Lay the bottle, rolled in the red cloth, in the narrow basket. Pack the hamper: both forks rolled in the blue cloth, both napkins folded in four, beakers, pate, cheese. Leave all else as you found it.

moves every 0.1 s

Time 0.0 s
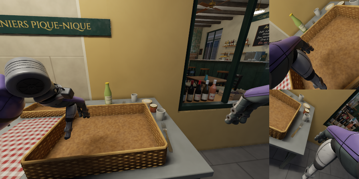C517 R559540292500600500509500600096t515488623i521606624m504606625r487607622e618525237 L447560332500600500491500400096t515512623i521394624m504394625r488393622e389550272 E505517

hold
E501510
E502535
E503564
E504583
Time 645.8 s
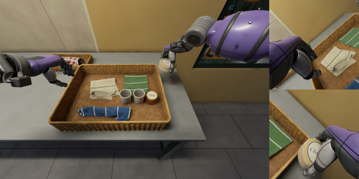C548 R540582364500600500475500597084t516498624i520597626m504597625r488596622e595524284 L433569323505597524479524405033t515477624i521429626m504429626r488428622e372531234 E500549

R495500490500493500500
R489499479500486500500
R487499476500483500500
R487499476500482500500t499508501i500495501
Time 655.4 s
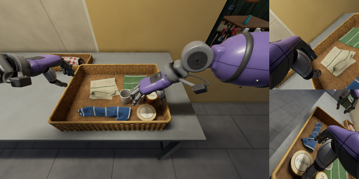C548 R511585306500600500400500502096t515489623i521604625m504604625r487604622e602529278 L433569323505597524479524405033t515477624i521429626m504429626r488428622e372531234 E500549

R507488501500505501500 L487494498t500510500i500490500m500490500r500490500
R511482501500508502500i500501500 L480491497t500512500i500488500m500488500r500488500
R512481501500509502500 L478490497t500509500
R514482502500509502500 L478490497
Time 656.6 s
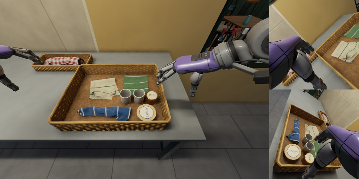C548 R534565309489599506410487542096t515488623i521606624m504606625r487607622e618525253 L403559318508597523467525409096t515511623i521395624m504395625r488394622e372523214 E500549

R525487502501510502500 L474493496500507500500
R525487502501510502500 L475494495500506500500
R525488503501510503500 L475494495500506500500
R525488503501509503500 L475493495500507500500
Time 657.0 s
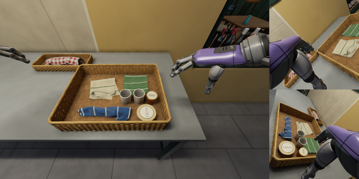C548 R545560310486599510418483555096t515488623i521606624m504606625r487607622e622526242 L392556316511597522459525412096t515512623i521394624m504393625r488393622e372523212 E500549

R525488503501509503500 L475493496500507500500
R519491502501508502500 L481495497500505501500
R510496501 L491498498
hold
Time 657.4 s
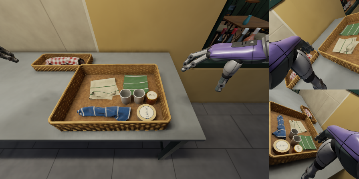C548 R551557311485598512423480561096t515488623i521606624m504606625r487607622e623527235 L386554315512597522453525415096t515512623i521394624m504393625r488393622e372524213 E500549

R500500500
hold
hold
hold
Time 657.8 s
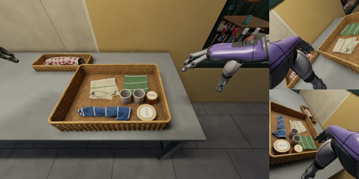C548 R551557311485598512423481561096t515488623i521606624m504606625r487607622e623527235 L386554315512597522453525415096t515512623i521394624m504393625r488393622e372524212 E500549

hold
hold
hold
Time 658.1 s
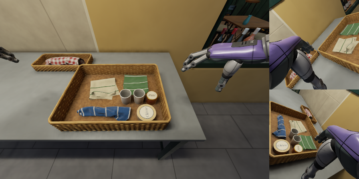C548 R551557311485598512423481561096t515488623i521606624m504606625r487607622e623527235 L386554315511597522453525415096t515512623i521394624m504393625r488393622e372524212 E500549

hold
hold
hold
hold
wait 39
done
